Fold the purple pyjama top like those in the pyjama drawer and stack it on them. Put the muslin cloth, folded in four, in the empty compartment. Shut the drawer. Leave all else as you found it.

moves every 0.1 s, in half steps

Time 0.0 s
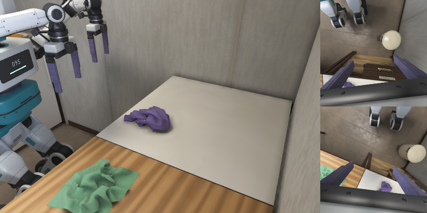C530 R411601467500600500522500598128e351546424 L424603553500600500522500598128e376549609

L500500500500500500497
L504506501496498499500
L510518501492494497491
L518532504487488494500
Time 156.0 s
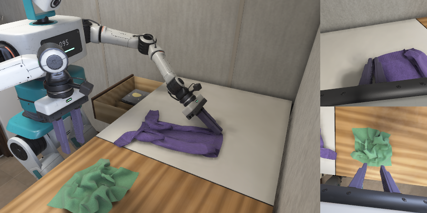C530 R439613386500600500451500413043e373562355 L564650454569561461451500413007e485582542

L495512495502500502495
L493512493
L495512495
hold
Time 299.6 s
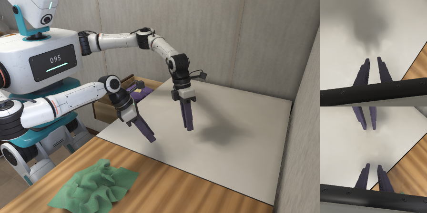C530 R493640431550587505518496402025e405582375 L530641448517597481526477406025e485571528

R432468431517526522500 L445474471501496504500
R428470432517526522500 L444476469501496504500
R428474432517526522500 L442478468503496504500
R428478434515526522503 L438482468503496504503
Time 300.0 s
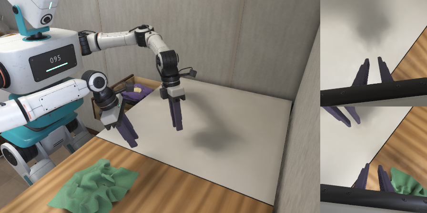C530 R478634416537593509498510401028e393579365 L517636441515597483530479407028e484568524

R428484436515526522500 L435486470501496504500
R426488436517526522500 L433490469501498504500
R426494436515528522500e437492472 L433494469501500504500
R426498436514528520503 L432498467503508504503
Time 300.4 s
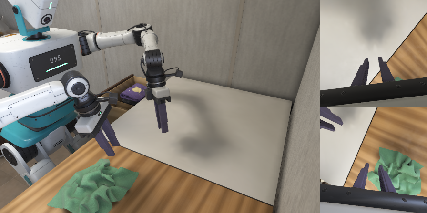C530 R462631402524596514476520405031e379578358 L503633434513598485532481407031e483565519

R428500436508530515500 L426500466503524504500
R428502434502534512500 L422502466503538504500
R426506434498536512500 L419504467503546504500
R426510436498534512503 L417506467506548503504
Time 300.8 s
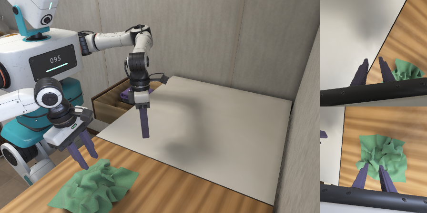C530 R446631388518598512451520415034e364578354 L486633427506599485508485402034e481565512

R424514436498534512500 L412508466506546503500
R421516437498534512500 L410510466503546504500
R421518437498534512500 L408514466503546504500
R423522442500534512503 L407516468503544504500
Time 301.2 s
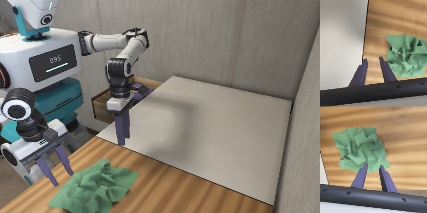C530 R429634374513599507429514431037e347579353 L467636420499599488474488404038e477567502

R435522453501528510500 L423514472504536502500
R456516466499520506500 L446510481502526502503
R478508483499510504500 L473506490500514502500
R493502495 L492502497
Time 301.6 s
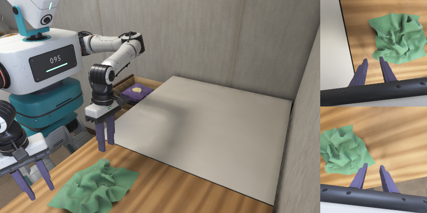C530 R418638366509599506419511443040e338580354 L454638415495599491455490411040e474569495

hold
hold
hold
hold
R502514500 L500514500502500500497
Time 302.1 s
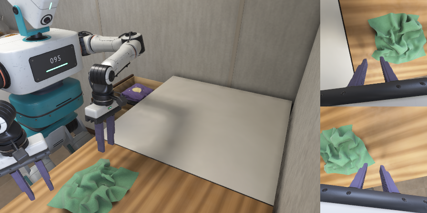C530 R418638366509599506419511443040e338580354 L454638415495599490455489411041e474569495

R504530502498502502496e504502499 L498530498502500498495
R503546504498504504500e508500497 L497544496502500498500
R503550504498504504495e510506499 L496550498502500498500
R502544502498504502500 L498546498502500498500
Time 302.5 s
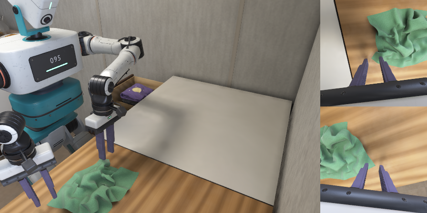C530 R419648367506600504417508445035e340581353 L454648415496600493455492411036e473573493

R502534500498504502500 L500534498502500498500
R500524500 L500522500
R500516500 L500516500
R500510500 L500510500
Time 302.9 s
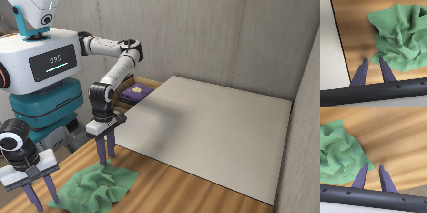C530 R419653367506600503416507446035e341582353 L454653415497600494455493411036e472576492

L500506500
R500504500
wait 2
R502504500502500500496 L500504498500500500495
R504504502502500500491 L499504496500500500490
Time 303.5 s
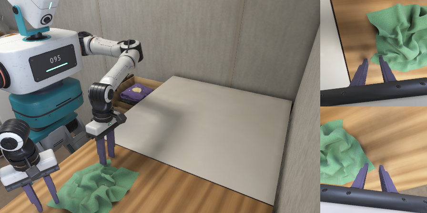C530 R419653367505600504416506446035e341582353 L454653415497600494455493411036e472576491

hold
R505504505500500498487 L497504494500500500491
R507504505
R505504505500500498495 L497502494498500502495
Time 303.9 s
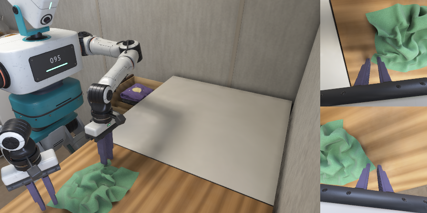C530 R420653367505600503416506446023e342583353 L453653414498600494455494411022e471576490

R507504505 L497502494
R505504505502500500495 L497502494500500502496
R507504505 L497502494500500500500
R507504505502498498496 L497502494498500500495
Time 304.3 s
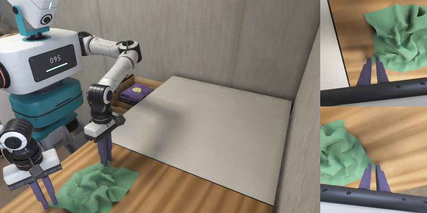C530 R420653368505600503416506446014e343583353 L453653413497600494455494411014e471576490

L497502494
R505504505500500498497 L499502494500500500497
R507504505 L499502494
R504504502500500500495 L499502496
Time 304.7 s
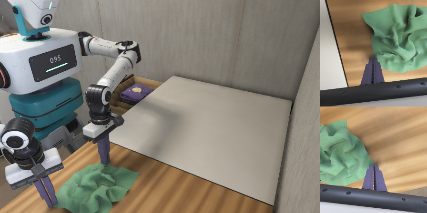C530 R422653368506600503416507446004e344583353 L452653412497600494455493411002e470576489

R504504502 L499502496
L499502496
R502504502
hold
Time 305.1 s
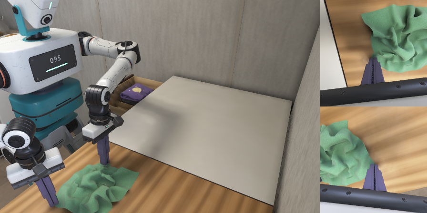C530 R422653369506600503416507446002e344583353 L452653411497600494455493411002e470576488

hold
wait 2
R500492498500502500500 L500490500500496500500
R499476496500504500500 L500476502498492500500
R499460496500506498500 L499460506498488498500
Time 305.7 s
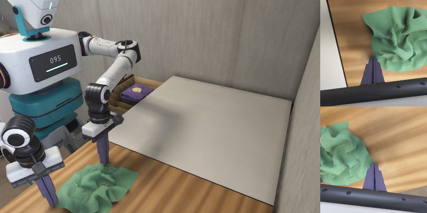C530 R422651368506600503416507447002e344582353 L452651411498600493457493410002e470575489

R500450498500508498500 L501450508498484498500
R500442498500508498500 L505444509500480498500
R502438500500508500500 L507440509500478500500e502458514
R508434503500510500500 L507434511498476500500
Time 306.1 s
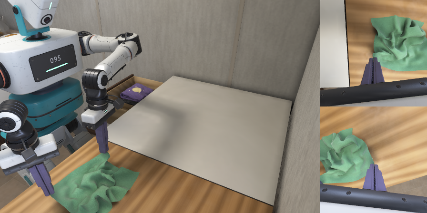C530 R422638368508600503413508452002e344579353 L453639413500600492471492405002e471567491

R513430506498510500500 L510430513500472500500
R517426508498508500500 L514426518500470498500
R521426511498508500500 L516424518500472498500
R523424513498510500500 L517424522500472500500
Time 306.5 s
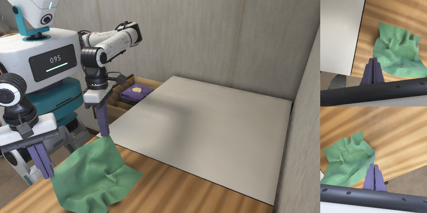C530 R426622370509600501410508458002e350575353 L455623417503600492491492401002e471557495

R522426517498510500500e536468503 L519426525500472500500
R522430521498508498500e535462507 L519430527498474498500
R519434525499508496500 L517434528498476498500
R517434528499508496500 L518434535499482496500
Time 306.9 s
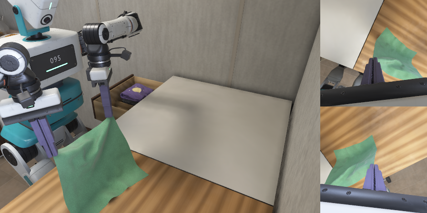C530 R430607374510599499407509464002e357568354 L459607422506599491511490401002e471549501

R520434533497506494500e525454511 L517434539497488494500
R521438541497504492500e520446515 L518436545495490493500
R520438545497506492500e518446516 L520440551495490495500
R522444547499506492500e524452519 L519444553495490495500
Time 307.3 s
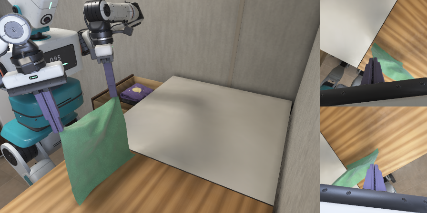C530 R435593383516599496406513468002e362557357 L463593432511599488519486403002e472542512

R522448549499506492500e526458519 L519448555497492494500
R522456551499504494500e523454523 L519456557497492494500
R522464551499504494500e521454525 L517464557497492496500
R519470553499502494500 L517470557497496496500
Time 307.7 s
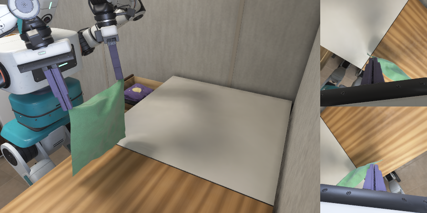C530 R440583394520598494406518471002e367547362 L467583444516598485525481405002e473538525

R517474555499500496500 L517474557
R517478559499500496500 L517478559500500498500
R518480561 L516480561500500498500
R516482563499500496500 L516482561499500496500
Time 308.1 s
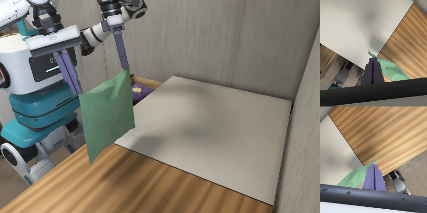C530 R443578406523597493406520471002e374541367 L471578457518597484525479405002e474538537

R514486562499500496500 L516486561
R511492552 L512492550500500498500
R510496536500500498500 L508496535
R504500517 L504500517
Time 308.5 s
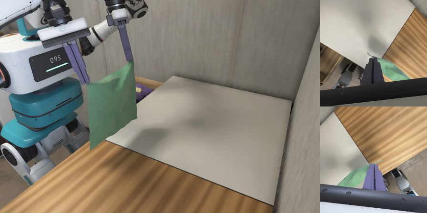C530 R446576418525596492407522471002e380537373 L474576468520596483524478406002e474540547

L501500506
R500500500
hold
hold
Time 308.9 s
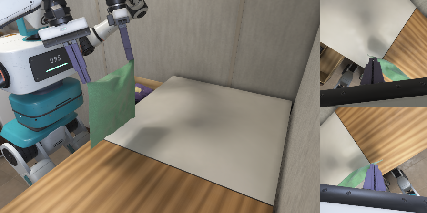C530 R446576418525596492407522471002e380537373 L474576469520597483524478405002e474540548

hold
hold
hold
hold
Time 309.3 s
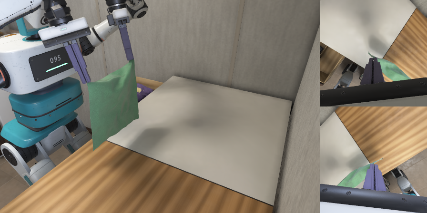C530 R446576418525596492407522471002e380537373 L474576469520597483524479405002e474540548

hold
hold
hold
hold
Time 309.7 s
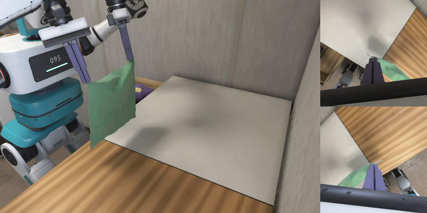C530 R446576418525596492407522471002e380537373 L474576469520597483524479405002e474540548

hold
hold
hold
hold
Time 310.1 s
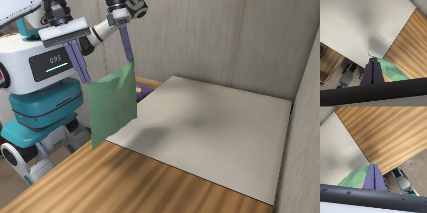C530 R446576418525596492407522471002e380537373 L474576469520597483524479405002e474540548

hold
hold
R493506507500500502500 L493506509
R484510514501500504500 L488510519501500504500
